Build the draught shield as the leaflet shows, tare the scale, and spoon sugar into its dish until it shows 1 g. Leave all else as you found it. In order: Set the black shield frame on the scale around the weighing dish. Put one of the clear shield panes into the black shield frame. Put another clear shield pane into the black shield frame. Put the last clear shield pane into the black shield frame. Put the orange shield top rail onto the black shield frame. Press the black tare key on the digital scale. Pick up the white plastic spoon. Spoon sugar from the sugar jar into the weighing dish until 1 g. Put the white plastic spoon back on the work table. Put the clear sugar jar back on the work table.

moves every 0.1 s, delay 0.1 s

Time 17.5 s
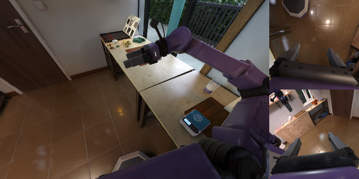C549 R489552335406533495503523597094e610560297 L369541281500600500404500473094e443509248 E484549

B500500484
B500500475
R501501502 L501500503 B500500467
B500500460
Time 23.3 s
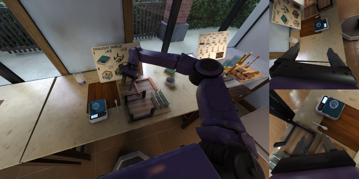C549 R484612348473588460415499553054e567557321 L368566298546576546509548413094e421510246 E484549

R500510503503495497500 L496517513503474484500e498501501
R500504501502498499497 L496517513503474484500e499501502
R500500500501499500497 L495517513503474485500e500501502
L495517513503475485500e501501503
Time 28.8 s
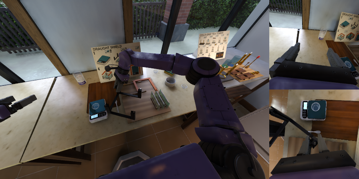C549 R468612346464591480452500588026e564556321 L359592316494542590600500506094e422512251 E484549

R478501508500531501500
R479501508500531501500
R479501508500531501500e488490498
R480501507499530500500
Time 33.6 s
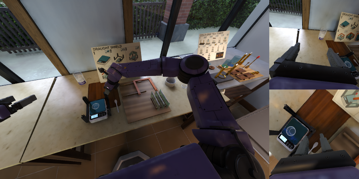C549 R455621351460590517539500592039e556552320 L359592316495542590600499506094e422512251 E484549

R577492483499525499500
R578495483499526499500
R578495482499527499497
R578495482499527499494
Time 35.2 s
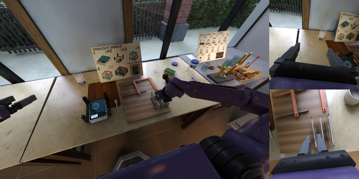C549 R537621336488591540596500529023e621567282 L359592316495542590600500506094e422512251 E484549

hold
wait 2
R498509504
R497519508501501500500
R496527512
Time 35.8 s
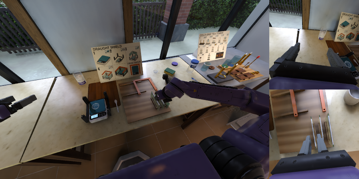C549 R537622336488591540596500529023e621567283 L359592316494542590600500506094e422512251 E484549

R495528513
R496526512500500501500
R497521509
R498514506
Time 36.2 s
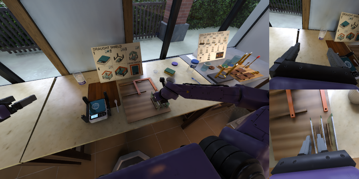C549 R535632341488591541596500528023e618563288 L359592316494542590600500506094e422512251 E484549

hold
hold
R500500500500500500477
hold
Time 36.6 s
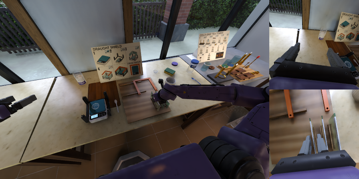C549 R535635342488591541596500528023e617563290 L359592316494542590600500506094e422512251 E484549

hold
hold
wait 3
Re501509500
Re503515499
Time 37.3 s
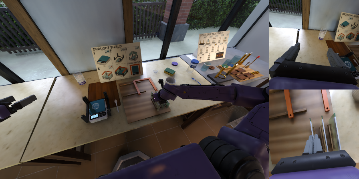C549 R535635342488591541596500528006e617563290 L359592316495542590600500506094e422512251 E484549

Re504519498
Re503519498
hold
Re503513498
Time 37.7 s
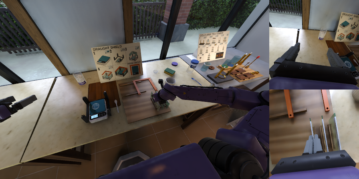C549 R535635342488591541596500528006e618569289 L359592316495542590600500506094e422512251 E484549

Re502513499
hold
Re501512499 Le499500500
hold
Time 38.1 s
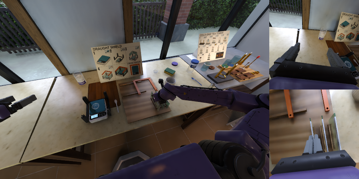C549 R535635342488591541596500528006e618572288 L359592316495542590600500506094e422512251 E484549

R500500500e501512499 Le500499500
Re500511498
hold
R500497500e501508498 Le501500499
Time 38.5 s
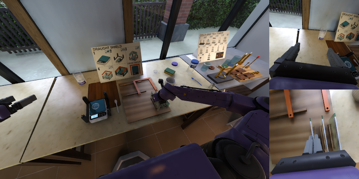C549 R535635342488591541596500528006e619576288 L359592316495542590600500506094e422512251 E484549

R500488500e500503499
R500475500e501499498
R499459500
R494447502
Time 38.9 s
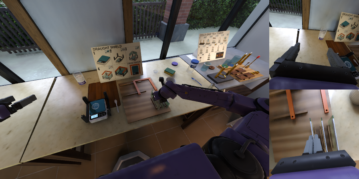C549 R535630342488590541596500528006e619578287 L359592316494542590600500506094e422512251 E484549

R479445510
R462451519
R444468527
R433483531e440498560
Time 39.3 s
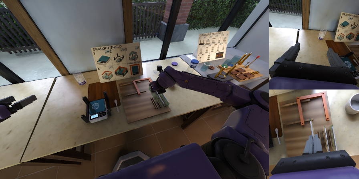C549 R527612346488591540596500528006e614575295 L359592316494542590600500506094e422512251 E484549

R427494532e434501554
R425498529501499500500
R423499523
R421498515
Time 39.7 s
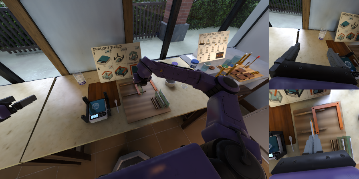C549 R502610357489591540596500529006e592574314 L359592316494542590600500506094e422512251 E484549

R420498507
R419498498501499501500
R420499489
R422498481e426499501
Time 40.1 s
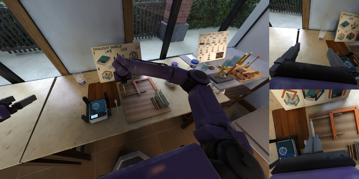C549 R475609359488591540596499529006e566572323 L359592316494542590600500506094e422512251 E484549

R425499472501499501500e430498495 Le501501503
R428499464e433497489
R432499456e437495484
R436498451e438495479
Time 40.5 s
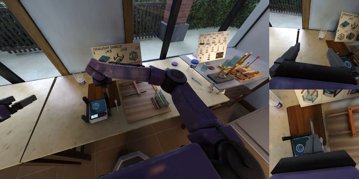C549 R449608349488591540595499530006e541570322 L359592316494542590600500506094e423512252 E484549

R438499449
R440503451501499500500
R444508461
R450514472
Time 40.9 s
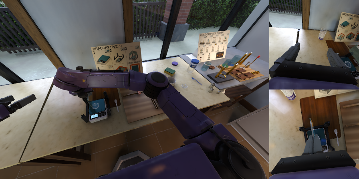C549 R427608332488591540595499530006e519568314 L359591316494542590600500506094e423512252 E484549

R462516483500499501500
R474514492
R486508498
hold
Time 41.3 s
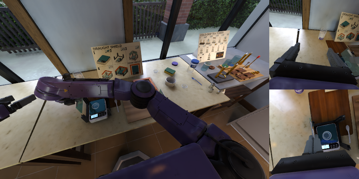C549 R414612326488591540595499531006e505570303 L359591316494542590600500506094e423512252 E484549

hold
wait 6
R500501500
R500503500
R501505500500499500500
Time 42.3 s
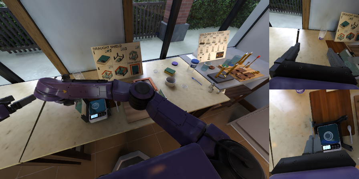C549 R413613327487591540595500531006e504570302 L359591316495542590600500506094e423512252 E484549

R501506500
R501507500
R500507499
R500507499
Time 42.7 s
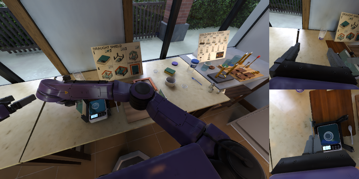C549 R414615327487591540595500532006e504571303 L359591316495542590600500506094e423512251 E484549

R500507500
R500507500
R500507500
R500506500
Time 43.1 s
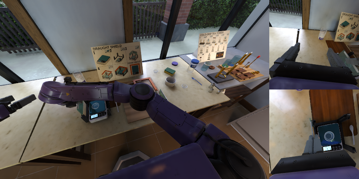C549 R414618327487591540595499532006e505573303 L359591316495542590600500506094e423512252 E484549

hold
R500502500
hold
hold
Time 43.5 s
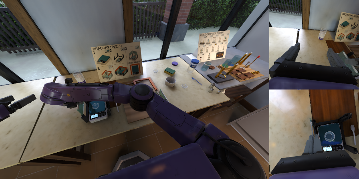C549 R413619327487591540595500532006e504574303 L359591316495542590600500506094e423512252 E484549

hold
R500508499
R500517499
R500526500
R501529500
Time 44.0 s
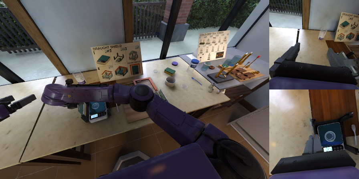C549 R413622326487591540595499532006e504575303 L359591316495542590600500506094e423512252 E484549

R501528500
R501523500
R500517500
R500512500
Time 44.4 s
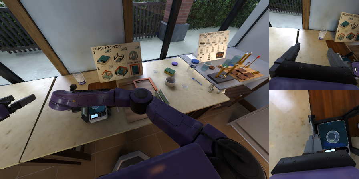C549 R414631326487591540595499532006e505580303 L359591316495542590600500506094e423512251 E484549

hold
R500503500500500501517
hold
R500501500500500500500
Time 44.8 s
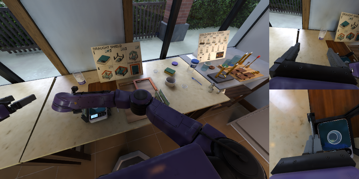C549 R413634327487591540595500532008e505582302 L359591316495542590600500506094e423512252 E484549

hold
R501498499
R502490496
R503479493
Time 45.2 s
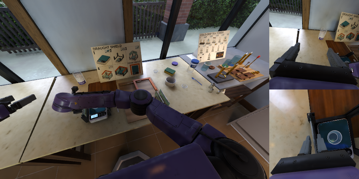C549 R414635326487591540595500532023e505582302 L359591316495542590600500506094e423512252 E484549

R506464488
R513455486
R532459494
R552470507500501500500
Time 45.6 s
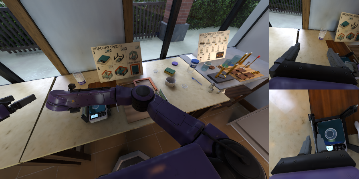C549 R416624323486591540595500532023e507576305 L359591316495542590600499506094e423512252 E484549

R567483519
R573491524
R576496524
R576497522499501499500
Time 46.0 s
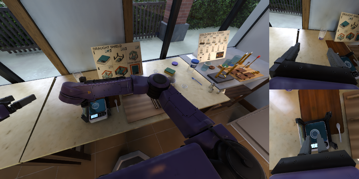C549 R435616327486590541595501531023e526571317 L359591316495542590600500506094e423512251 E484549

R577497520
R578497517
R579498514500501499500
R580498511
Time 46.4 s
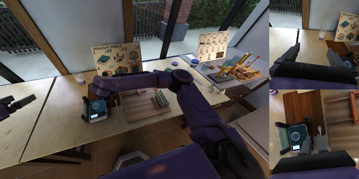C549 R461615334486590541595501531023e552571324 L359591316495542590600499506094e423512251 E484549

R580497508
R580497505499501499500
R580497501499502499500
R580498498
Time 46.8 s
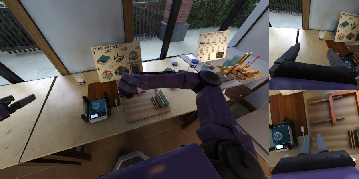C549 R489614337486590541595501530023e580571320 L359591316495542590600499506094e423512251 E484549

R579497495
R579497493
R578500493500501499500
R576504495
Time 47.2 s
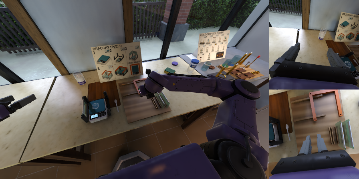C549 R516612336487590541596501529023e606572304 L359591316495542590600499506094e423512251 E484549

R566512501
R553519506499501499500
R536522509e516500464
R522519509
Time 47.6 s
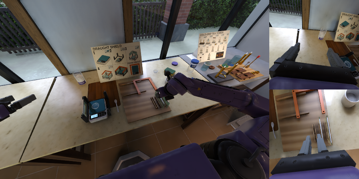C549 R539616336487590541596501528023e622573280 L359591316495542590600500506094e423512252 E484549

R512512507
R505506503
hold
hold
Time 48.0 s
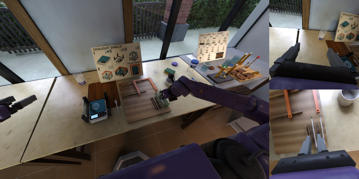C549 R545622338488591540596500528023e625574275 L359592316495542590600499506094e422512252 E484549

hold
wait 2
R499509504
R497518509
R496526513
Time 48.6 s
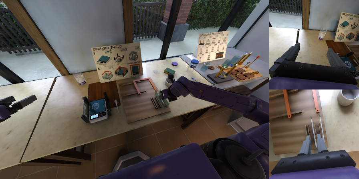C549 R545623339488591540596500528023e625574275 L359592316494542590600500506094e423512252 E484549

R496528513
R497526512501500500500
R497522509
R498514506
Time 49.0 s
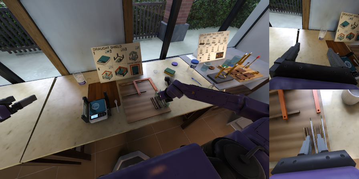C549 R544633343488591541596500528023e623575279 L359592316494542590600500506094e423512252 E484549

hold
hold
R500500499500500500477
hold
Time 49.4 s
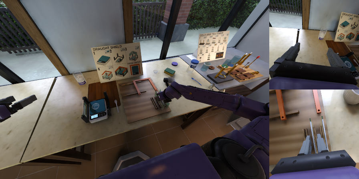C549 R543635345488590541596500528023e622576281 L359592316494542590600500506094e423512252 E484549

hold
hold
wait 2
R500489500
R500477500
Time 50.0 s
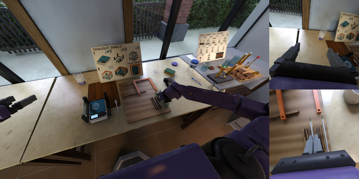C549 R543635344488590541596500528006e622576281 L359592316495542590600500506094e422512252 E484549

R500461501
R496450501500498500500
R482445501500493500500
R465448501500486500500e485495531
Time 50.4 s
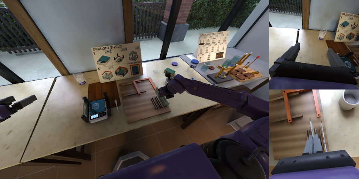C549 R543622345488590541596500529006e622575280 L359592316494542590600500506094e422512252 E484549

R447464502500479500500e476498543
R436481503500474500500e468502549
R429493503500471500500e461501550
R428497503500470500500
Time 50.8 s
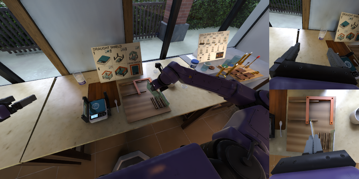C549 R525610345479591536586500552006e615573293 L359592316494542590600500506094e423512252 E484549

R428498502500470501500
R428498502500470501500
R428499501500470501500
R428499502501470501500
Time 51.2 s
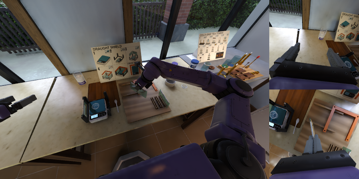C549 R500609346467591526562500579006e600573309 L359592316494542590600500506094e423512252 E484549

R429499502501470501500e444501528
R429498502501470501500e440501524
R429499501501470501500e436502520
R429499501501471501500
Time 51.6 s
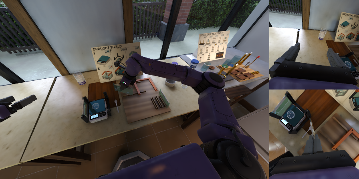C549 R475608347460591512530500596006e580572320 L359592316494542590600500506094e423512252 E484549

R430499502500471501500
R431499502500471501500
R431500502501471501500
R431502502501473501500
